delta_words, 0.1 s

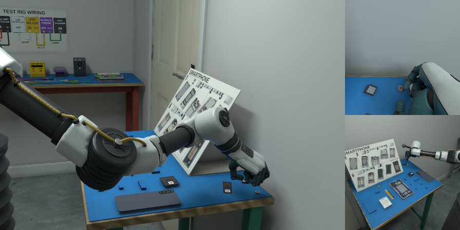R 229 450 879, 4 97 25, 98 1 -20, 11, tips 18 29 106, 18 65 108, 7 44 74, -10 40 66, -21 40 59. Base. Camera 480, 1 28 96, 100 -4 0

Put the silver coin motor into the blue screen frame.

R right 15 down 1 near 3 cw 1 tipright 1 open 1t500500500m500500499r500500499l500500500
